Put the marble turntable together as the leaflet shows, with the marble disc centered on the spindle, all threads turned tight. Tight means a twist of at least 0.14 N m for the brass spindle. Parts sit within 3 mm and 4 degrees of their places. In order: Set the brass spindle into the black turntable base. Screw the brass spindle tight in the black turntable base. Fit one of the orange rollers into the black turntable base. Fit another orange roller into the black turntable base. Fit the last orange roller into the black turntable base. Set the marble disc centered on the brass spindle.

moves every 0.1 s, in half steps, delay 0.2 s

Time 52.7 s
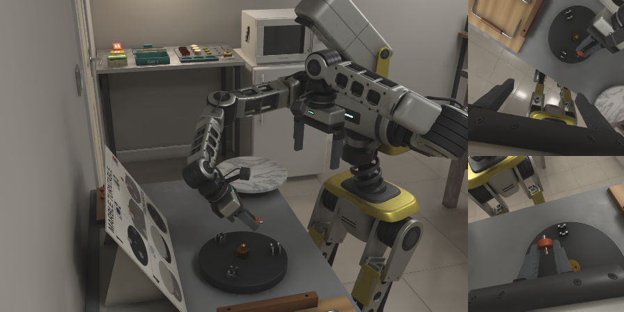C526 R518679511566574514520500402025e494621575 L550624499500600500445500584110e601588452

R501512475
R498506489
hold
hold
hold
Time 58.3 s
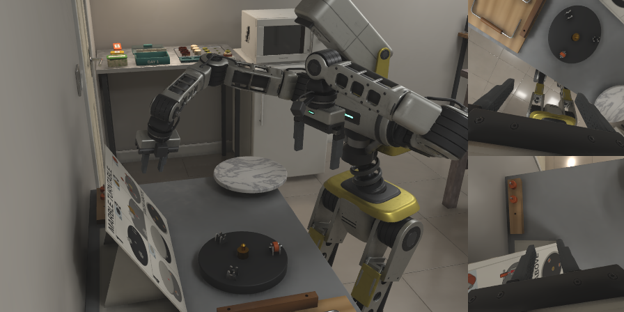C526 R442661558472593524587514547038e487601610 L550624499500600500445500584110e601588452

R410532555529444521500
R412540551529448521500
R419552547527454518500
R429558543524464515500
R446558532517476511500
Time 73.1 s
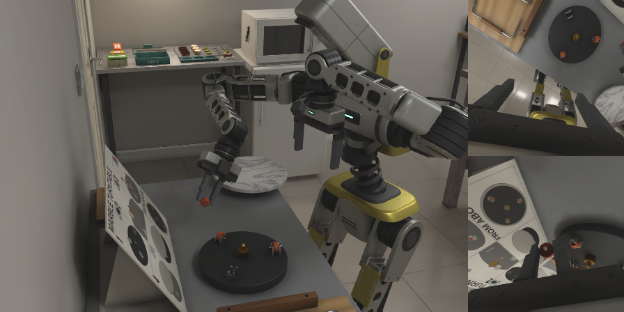C526 R487674527463574444588548506025e488624627 L550624499500600500445500584110e601588452

R567514403471532456500e500552411
R558518404474528459500e510554414
R546520408479524465500e516552421
R529522419486518474500e516538431
R513522435492512482500
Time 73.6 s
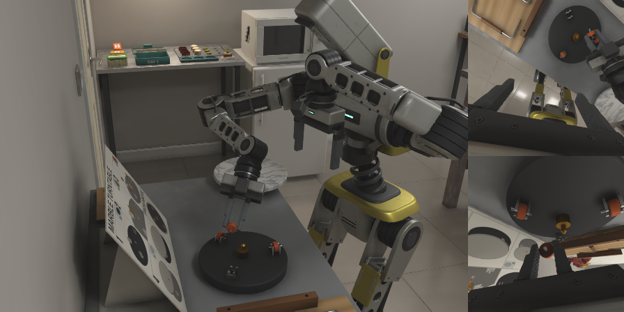C526 R504678501475571435596510473025e488637603 L550624499500600500445500584110e601588452

R501516456494506492500
R496510475497502497500
R495504490
R499502497
R500500500
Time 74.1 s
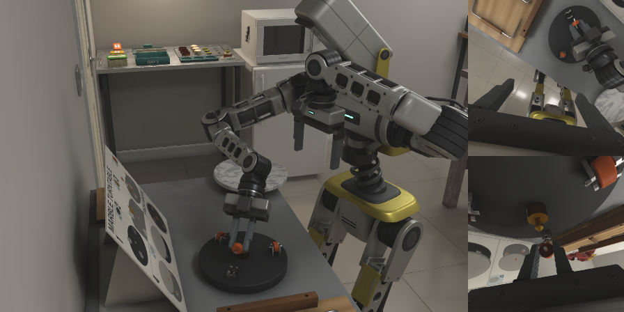C526 R505682490477571433595500467025e491641595 L550624499500600500445500584110e601589452

hold
R499500497
R497502490
R492504480
R490504469
R488508462
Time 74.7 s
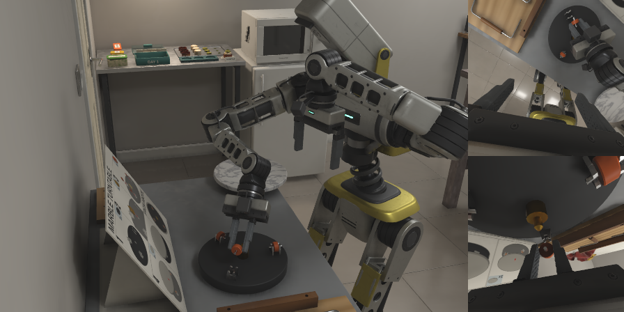C526 R505683489477571433595500468025e492642593 L550624499500600500445500584110e601589452

R490516469
R494524481
R496528492
R499526497
R500522500
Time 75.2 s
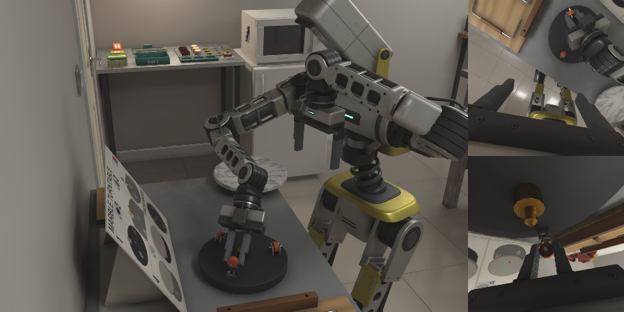C526 R502686481477571433595500468025e494643587 L550624499500600500445500584110e601589452

R500516500
R500512500
hold
R500502500
hold
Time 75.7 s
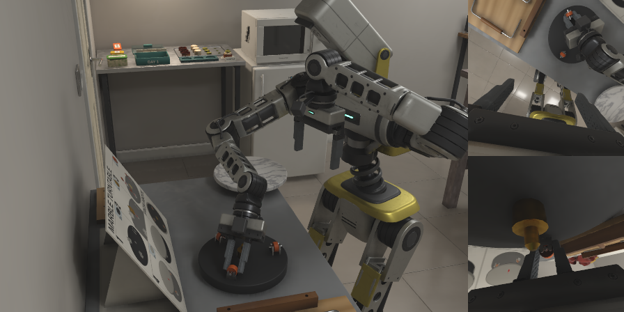C526 R502691481477570433595500468025e495646587 L550624499500600500445500584110e601589452

hold
R500502500500498500513
hold
hold
hold
R500490500
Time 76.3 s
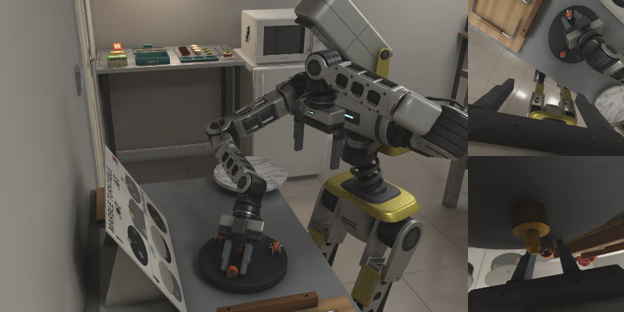C526 R502692481478570433595500469038e495646587 L550624499500600500445500584110e601589452

R500476500e492478497
R500456500e490470499
R499438502
R499440502
R500456500
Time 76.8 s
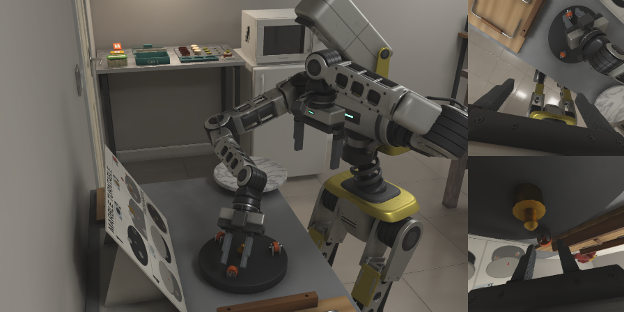C526 R502685481478570433595500468038e494642587 L550624499500600500445500584110e601588452

R501476498
hold
hold
hold
B498500496
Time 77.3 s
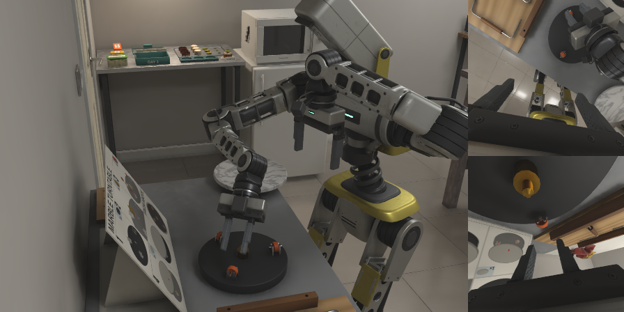C526 R502677481478570433595500468038e492638587 L550624499500600500445500584110e601588452

B494500484
B488500467
R499498504 B482501451
R499498504500502500500 L499498504 B477501440
R501498503 B475501435
R502500501 B475502435
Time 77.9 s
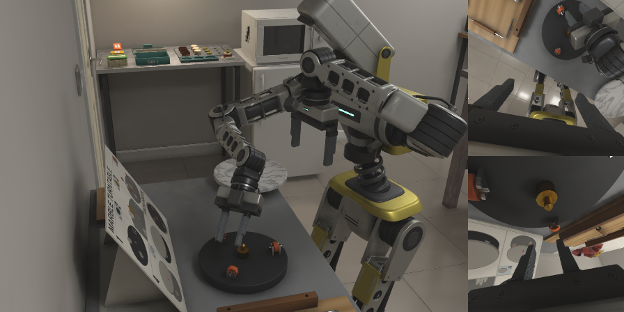C526 R498677493472571435592500460038e498638599 L547624506500600500453500588110e594588454

B477502439
B481501449
B487500463
B493500480
R499502496 L499502497
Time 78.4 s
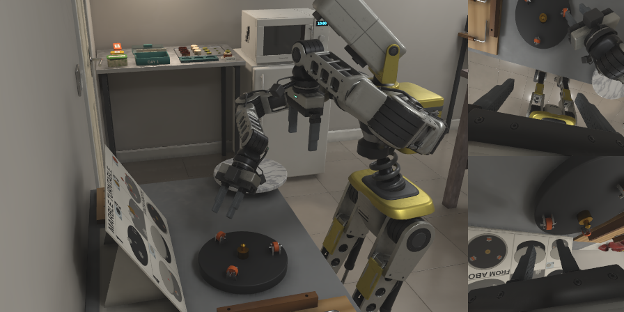C526 R495677526456570444579500438038e521638631 L546624528500600500476500597110e577588466

L501502496
R501500498
hold
hold
R502500513502498501540 L497500508502494501500
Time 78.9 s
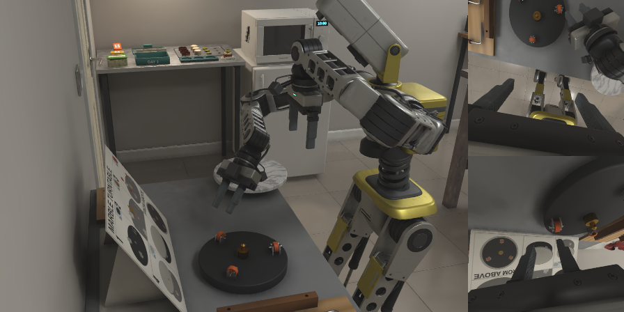C526 R495677529455571445577500437038e522638631 L545624529500600500478500597110e577588467

R503502533504496499540 L494502517502488501500
R508502560509488499540 L489508532504474499500
R512504585513482498532 L482514545508460501500
R515504607516478497500 L477526558513448500500
R517506619518474496500 L474538565515440499500
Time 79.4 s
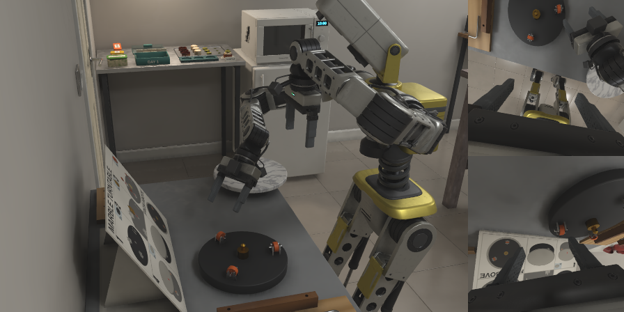C526 R496677536458573446580502440088e522637638 L544625533500600502468498595110e575588468

R517508623518474496500e532462605 L473548569514440497500e470500530
R517508623518474496500 L475554570514442497500
R519506626517474495500 L476560568514446497500
R519508626514474497500 L476566566515448495500
R517508625514476497500 L476572561513450494500
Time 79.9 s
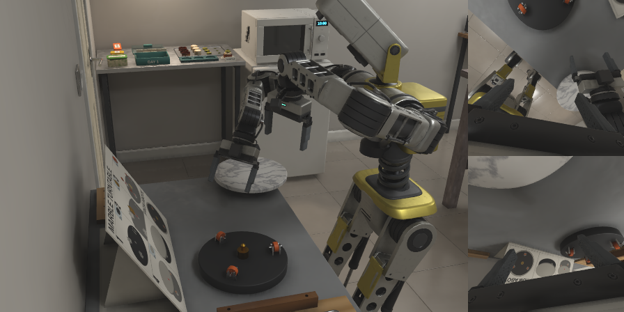C526 R500679571473583451592508463110e533627671 L537638552497599515421489560110e565589478

R517510625515474495500 L477576558513452494500
R517510625513474494500 L478578556513454492500
R517510625513474494500 L479580552513454492500e471530534
R517510623512472496500 L483584547513456492500e473532533
R517510623510470495500 L483584543512458491500
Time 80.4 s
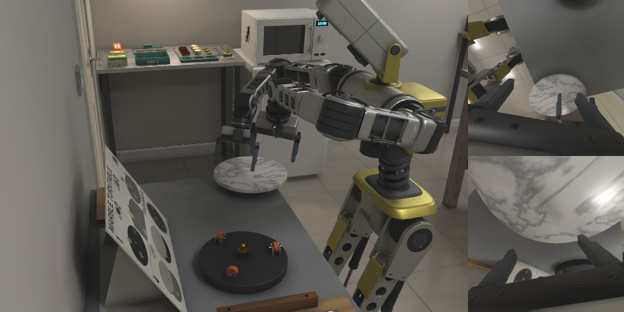C526 R505681605487589456599508487110e552622691 L530658568495597525402490518110e555597488

R518512617511470493500 L485578535512462491500
R517512608511470493500 L490570528509468493500
R513510588508474494500 L493554521506478494500
R509510569506478494500 L495542515506486496500
R505508546506486496500 L495530509503492499500
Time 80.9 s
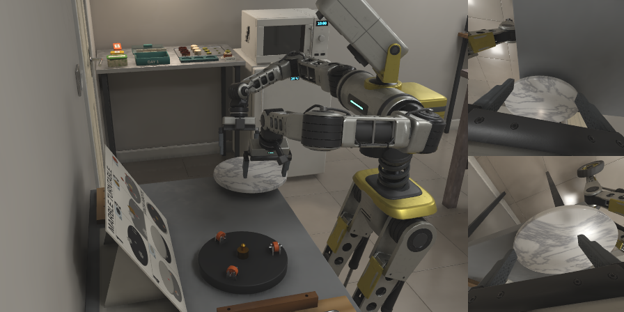C526 R509684636503593464599503514110e566619699 L527679578493595532402498483110e550607495

R503504527503494499500 L496522505502496501500
R502502513 L499510502
hold
L500500500
hold
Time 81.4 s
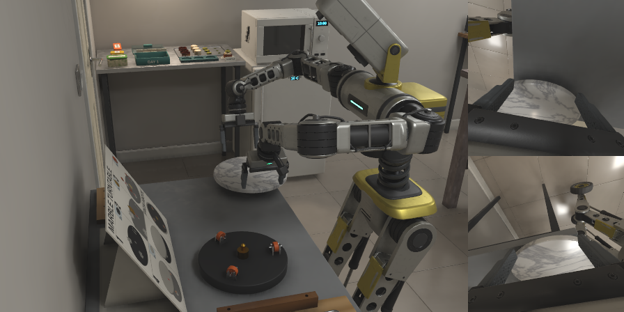C526 R511685645508594466597500522110e568619699 L526685580492594533403500477110e549610496

R500500500
hold
R500506500 L500504500
R501514498 L499514502
R501524496 L499524504
R502530494 L501530504
R502532494 L499532504
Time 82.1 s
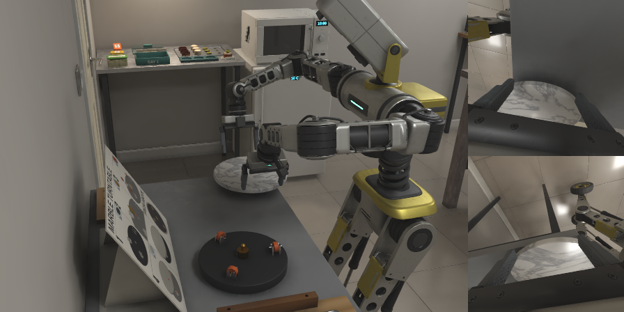C526 R511688645508594466597500522110e567619699 L526688581492594534403500477110e548612497

R499532496 L499532504
R500530494 L500530506
R501524490 L499526510
R504518489502500501500 L498518512
R505512485 L496510516
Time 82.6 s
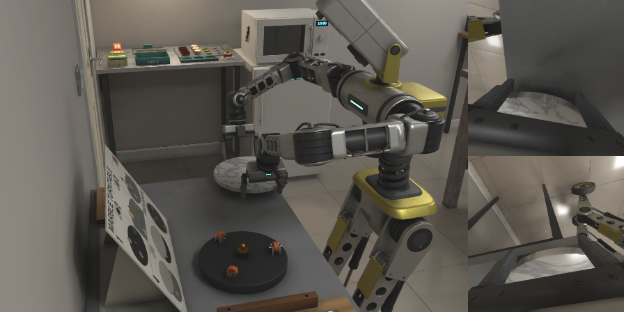C526 R511696643508594466597500522110e565621698 L525696582492594533403500477110e547617499

R504506482 L496506518
R504502484 L496502518501500498500
R504500484 L496500516
R503500480 L495498519502500501500
R504500476 L494496521
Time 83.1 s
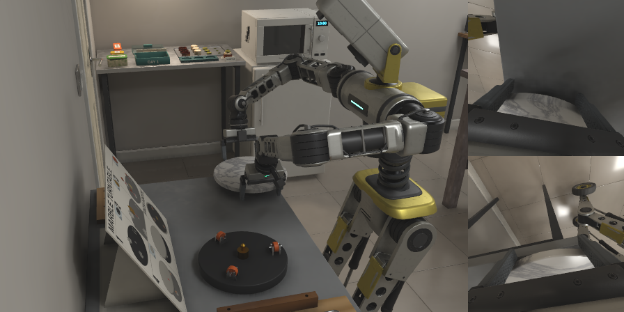C526 R512698641507595468597500522110e564622698 L525698585493594532403500477110e547619502

L494496523
R505500474
hold
hold
R505494474e496502499 L496490524e497492514
R505486474e494492500 L496482524
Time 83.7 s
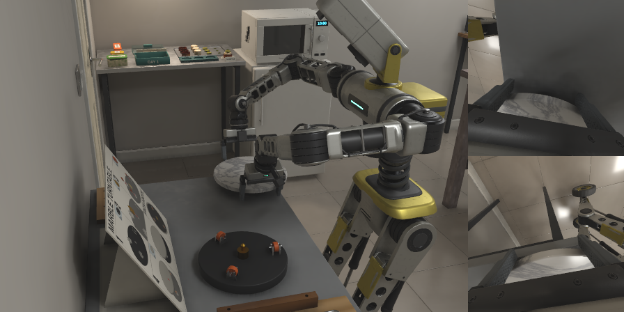C526 R512698641507595470597500522110e563622698 L525698585493595531403501478110e546619503

R506474472e496490499 L494472523
R505462468e498494499 L495458519
R506458453 L496450505
R504456436492498499500 L494448487
R499458415 L491452465
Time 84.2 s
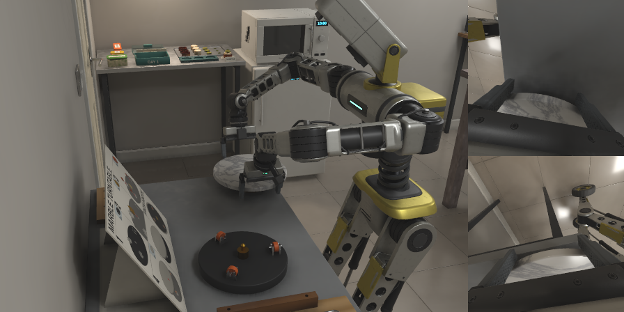C526 R512695640507595470598500522110e564621698 L525695584494595530403501478110e546616503

R498462399 L488458451
R499468391 L489464441
R500470387 L488466438
R498474387 L489470436
R499476385 L489474436
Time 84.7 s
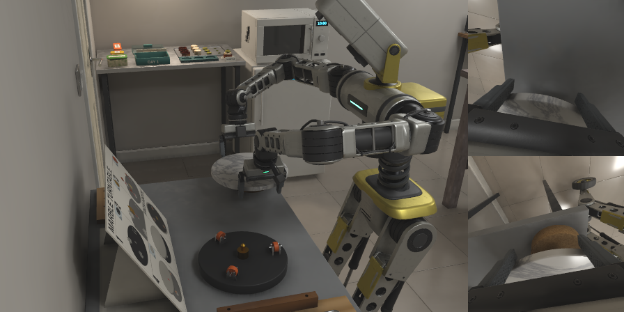C526 R510687624507595470597500522110e555622693 L523688568494595530403501477110e552611488

R499480385 L488476434
R499480385e438504437 L488476434
R499480385e440500432 L487478436
R499482385e443498428 L489482436
R499482385e447502423 L489482435e544498461
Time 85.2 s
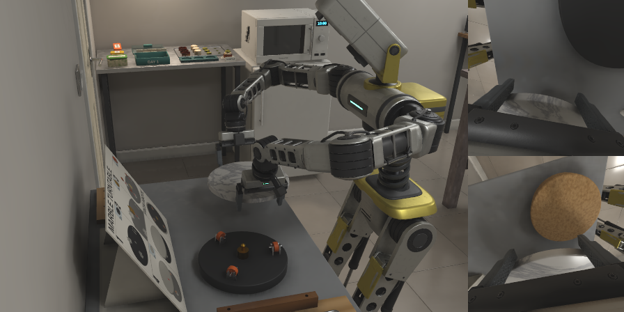C526 R508684598507595471597499522110e536623676 L521684542494595530403501477110e567611468

R499482385 L489482435e542496466
R499482385 L487482436
R501484386 L489486436
R501484386 L489486436
R499482389 L490486439
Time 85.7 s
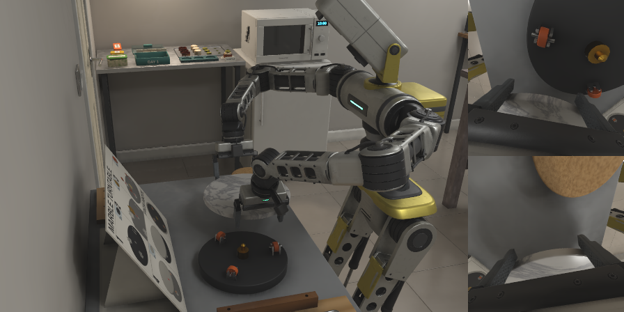C526 R506683576507595471597499523110e526624660 L519683520494595531403501477110e577611460

R500482398 L489486447
R501482407 L490488458
R503484420 L491488471
R505484434 L492486482
R506482447 L492486497
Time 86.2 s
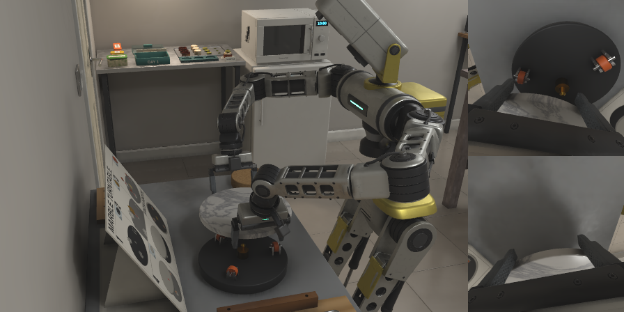C526 R504683553507595471597499523110e520625638 L517683497494595531403501477110e587614454

R507482458 L495486509
L496486518
hold
hold
R509484469 L493488519
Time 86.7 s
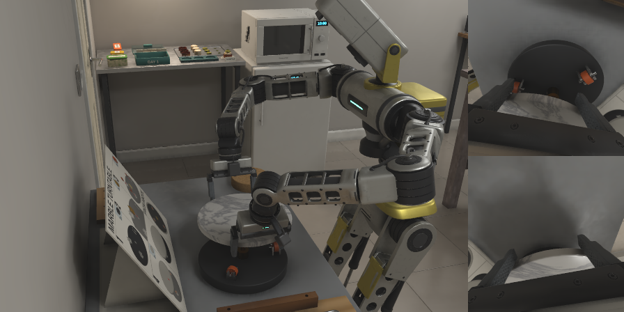C526 R504683548507595471597500523110e520625633 L517683492493595531403501476110e588614453

R507484462 L494488511
R506484449 L494488498
R505484438 L491488488
R505484432 L492488480
R506484430 L491488478e500498500
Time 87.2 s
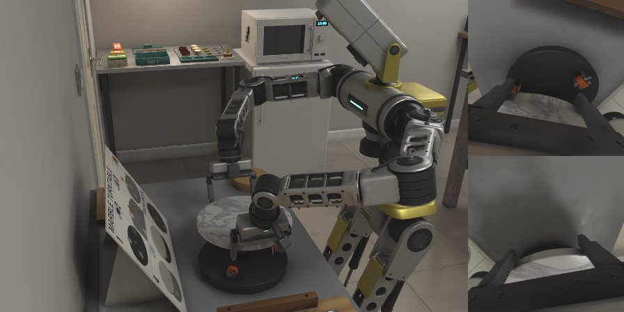C526 R503684544507595471597500523110e520626630 L517683488493595531403501476110e588614453

R505484432 L492488482e497492501
R503484437 L490486486e500498500
R505486444 L492490493e497500501
R507490451 L494496500e493502502
R508496460 L493500508e493508502
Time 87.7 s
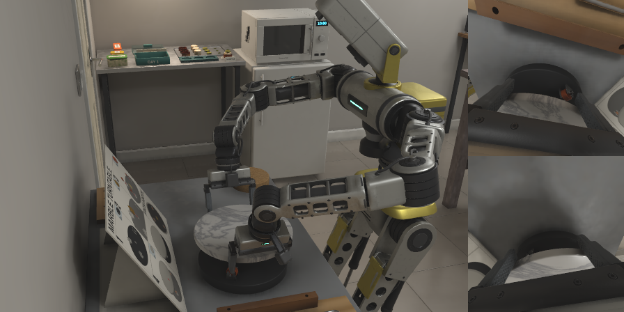C526 R502684531507595471597500524110e521626616 L516684475493595531403501476110e590614453

R508498467 L492500516e495504502
R509502474 L494504523
R508500477 L493504525
R510500478 L495504526
R511500476 L495502526
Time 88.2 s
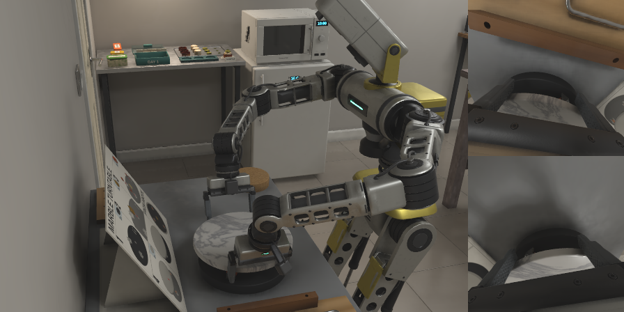C526 R502688529507595470597500524110e522628613 L515688473493595531403501476110e589616453

R511500476 L495502526
R508498477 L493502525
R508494477 L492500527
R508496477 L492496527
hold
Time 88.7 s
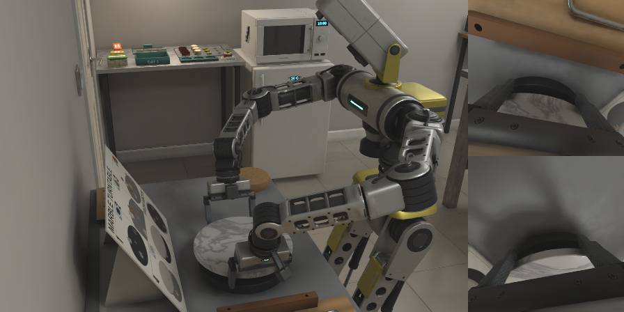C526 R502691529507595470597500524110e522630613 L516691473493595531403500476110e588617453

hold
R506496489 L497494514
R503492503 L499490502
R499470521 L504468484
R494444534 L507440469
R492424527 L508422471
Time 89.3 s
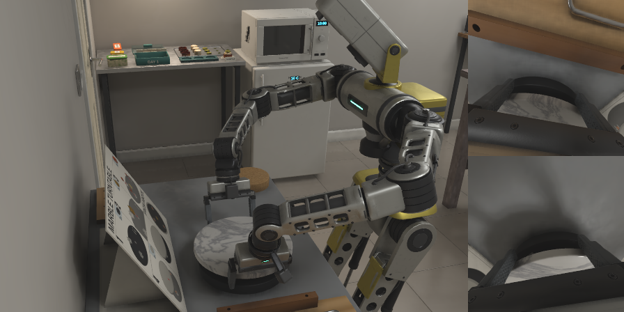C526 R502691529508594468597500523110e522630614 L515691473493594532403500477110e589618453

R495414515 L504414484
R498414506 L502416494
R501426504 L501426498
R501448503 L501448498
R499470502 L501470498
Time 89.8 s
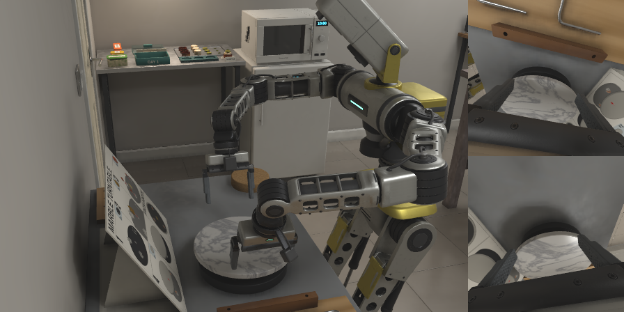C526 R501669535507594467597501523110e520619621 L517669467492594533403500477110e593611452

R500486500 L500486500
L500496500
hold
hold
hold
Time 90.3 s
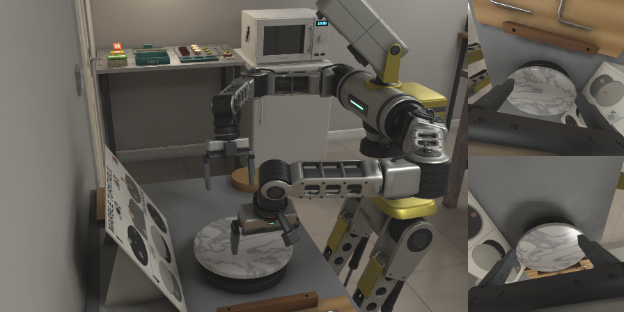C526 R501663535507594467597500523110e520617622 L517663467492594533403500477110e593610452

hold
hold
hold
hold
hold
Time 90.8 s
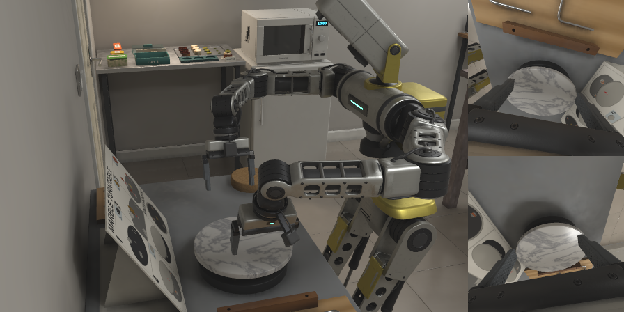C526 R501663535507594467597500523110e520617622 L517663467492594533403500477110e593610452

hold
hold
hold
hold
hold
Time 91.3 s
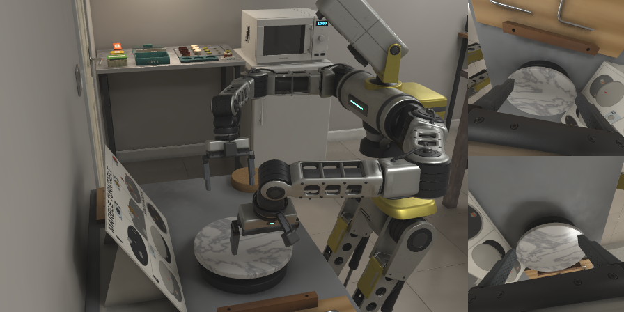C526 R501663535507594467597500523110e520617622 L517663467492594533403500477110e593610452

done
